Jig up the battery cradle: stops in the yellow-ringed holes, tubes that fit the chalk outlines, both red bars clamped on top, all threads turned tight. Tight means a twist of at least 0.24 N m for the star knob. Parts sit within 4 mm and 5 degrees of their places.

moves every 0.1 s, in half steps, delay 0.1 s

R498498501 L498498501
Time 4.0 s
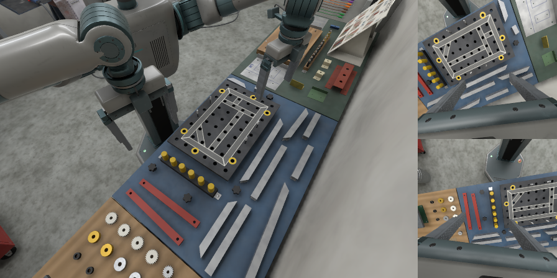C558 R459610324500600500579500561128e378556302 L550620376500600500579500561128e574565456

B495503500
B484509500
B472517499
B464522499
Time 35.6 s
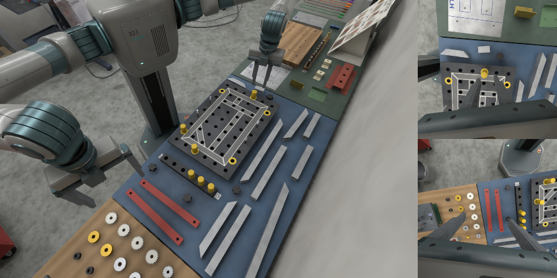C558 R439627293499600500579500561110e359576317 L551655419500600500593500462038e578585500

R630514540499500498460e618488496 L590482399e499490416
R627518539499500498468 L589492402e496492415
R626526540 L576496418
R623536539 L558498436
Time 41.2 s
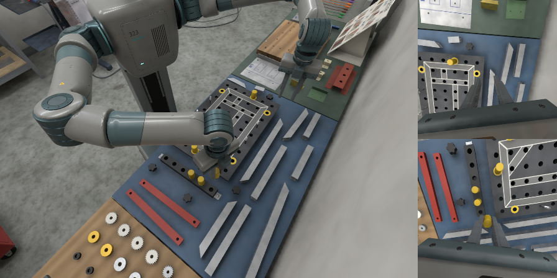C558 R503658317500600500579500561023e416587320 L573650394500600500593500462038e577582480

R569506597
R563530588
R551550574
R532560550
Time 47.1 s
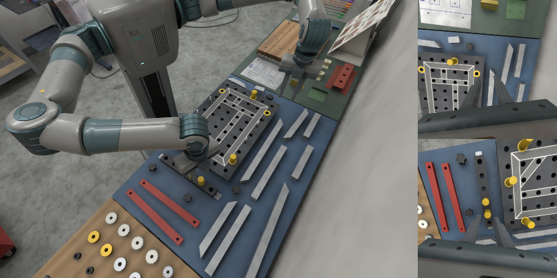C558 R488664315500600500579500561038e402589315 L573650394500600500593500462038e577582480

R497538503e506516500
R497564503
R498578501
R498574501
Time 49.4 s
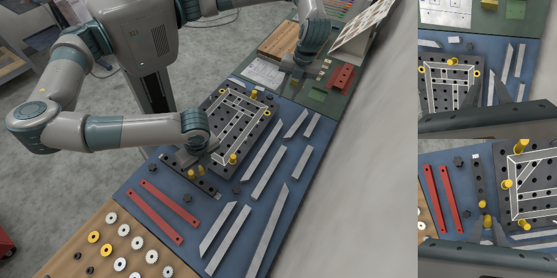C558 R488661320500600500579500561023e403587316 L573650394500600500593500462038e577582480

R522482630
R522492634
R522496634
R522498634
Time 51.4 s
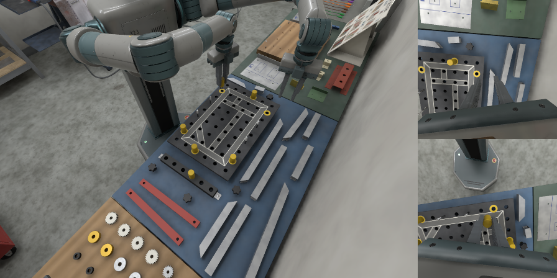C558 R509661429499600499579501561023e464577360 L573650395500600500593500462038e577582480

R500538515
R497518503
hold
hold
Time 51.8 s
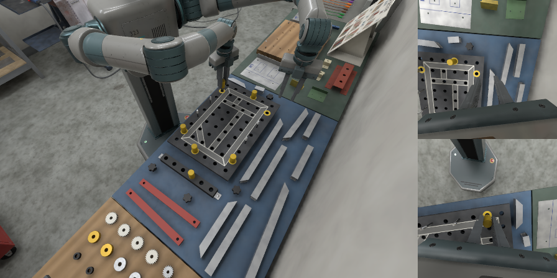C558 R510669434500600500579500561023e467581364 L573650394500600500593500462038e577582479

hold
hold
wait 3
R498500501
R498504501
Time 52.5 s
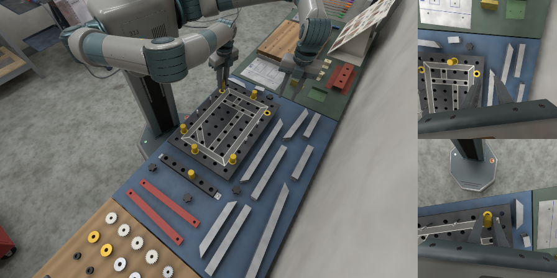C558 R510670434500600500579500561023e467582364 L573650395500600500593500462038e577582480

R498508501
R498510501
R498512501
R496512502
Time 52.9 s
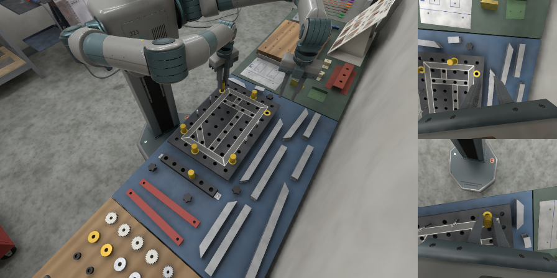C558 R510671434500600500579500561023e468583364 L573650395500600500593500462038e577582480

R496512500
R496512500
R497512499
R498512501
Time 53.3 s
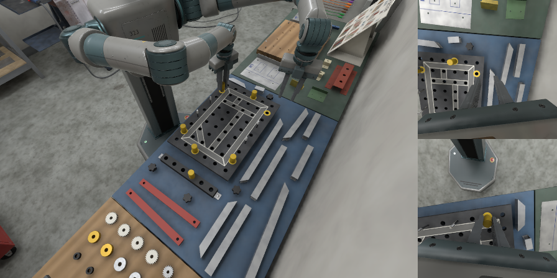C558 R510673434500600500579500561023e468584364 L573650395500600500593500462038e577582480

R498512501
R498510501
hold
hold
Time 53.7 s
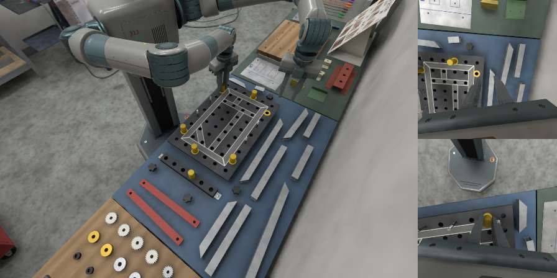C558 R510676434500600500579500561023e468586364 L573650395500600500593500462038e577582480

R496498502500500500515
R496500502
hold
hold
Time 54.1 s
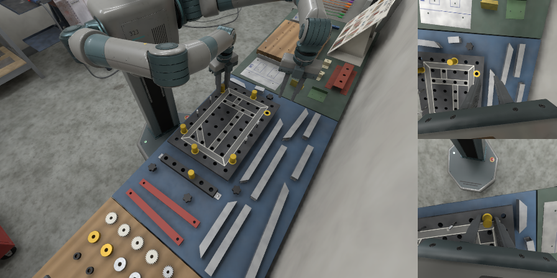C558 R510676434500600500579500561038e468586364 L573650395500600500593500462038e577582480

R497498499
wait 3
R498476501 L479498487
R498448501 L458498472
R495412498 L431498449
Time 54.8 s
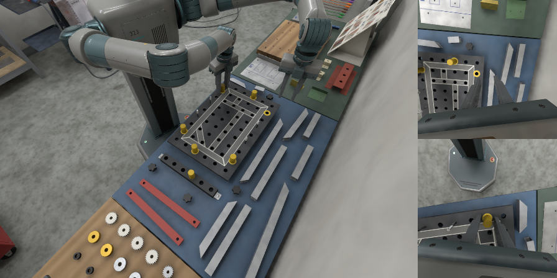C558 R510676434500600500579500561038e468586364 L573650394500600500593500462038e577582479

R491388495e477432492 L410498436e483488425
R480374484 L396498424e477484410
R469370474500498500500 L390496420e470486400
R453378457500496500500 L387496418e465488397
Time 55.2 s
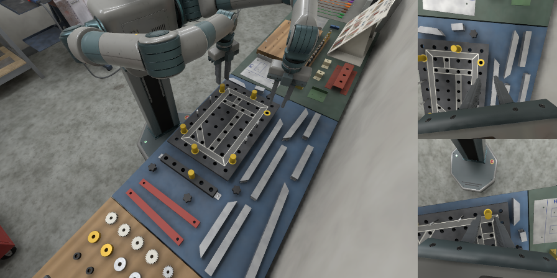C558 R509659433500600500579500561038e465575363 L560650384500600500593500462038e575580468

R440390441 L387498418e461490397
R426406427500494500500 L387498418e456492397
R417422418500494500500 L387498418e452496397
R410438410500494500500 L387498418e445496395
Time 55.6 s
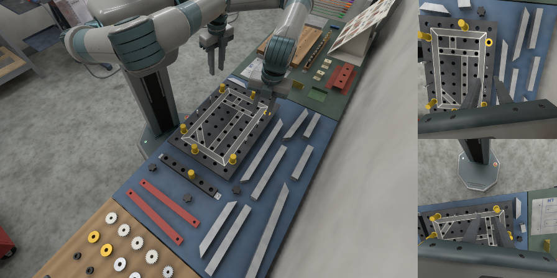C558 R501640424501600500578500563038e453564354 L542650370500600500593500462038e568578451

R406450405500494500500 L387498418e438496396
R403462404498494501500 L387498418e433498398
R400470401499492503500 L387498418e427500400
R400478401499492503500 L388498419e421502401
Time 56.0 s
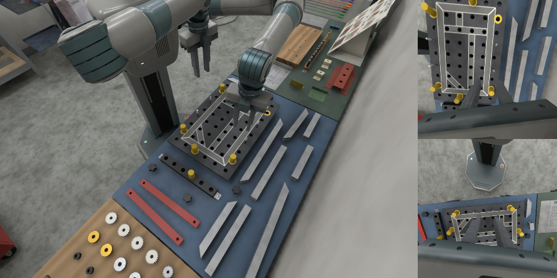C558 R486631408501600500575499566038e436560340 L523650356500600500593500462038e558576433

R399484400499492503500 L388498419e416504403
R399492400499494503500 L388498419e410506406
R401494399498494501500 L388500419e405510410
R401498401500494500500 L388504419e400518412
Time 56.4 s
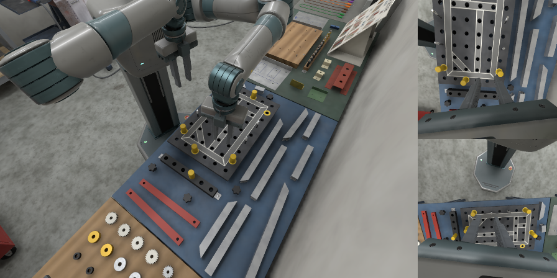C558 R469628391501600500572499569038e414562327 L505650342500600501593500462038e545576417

R401498401500492500500 L390512420e395524416
R401500401499492503500 L399532426e398534424
R401498401499492503500 L412552435e410544436
R402498402499494503500 L437564455e434548452
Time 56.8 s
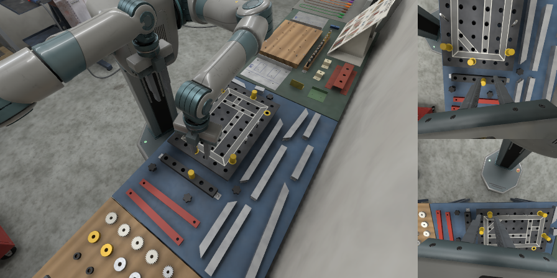C558 R453628374501600501569499572038e389569318 L486652328500600501593500462038e527579403

R403498404498494501500 L463562474
R403500404498494501500 L483544492
R405500403498492501500
R405498403499492503500e369546519
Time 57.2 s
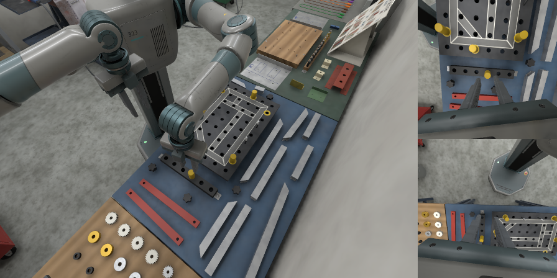C558 R436628357501600501566499575038e364577316 L478663322500600501593500462038e519586396

R409498408
R424498424498496501500
R443498442498496501500
R466498467
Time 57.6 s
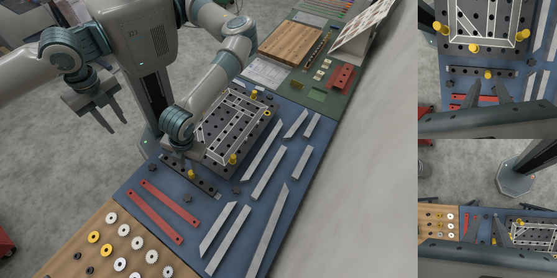C558 R421628341501600501563499577038e342584319 L478664322500600500593500462038e519586396

R485498485
hold
hold
hold
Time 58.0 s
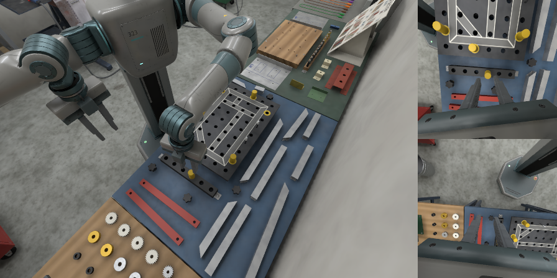C558 R416628336501600501562499578038e337587321 L478664322500600500593500462038e519586396

hold
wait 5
R502498506 L502498504
R505498507 L504498505
hold
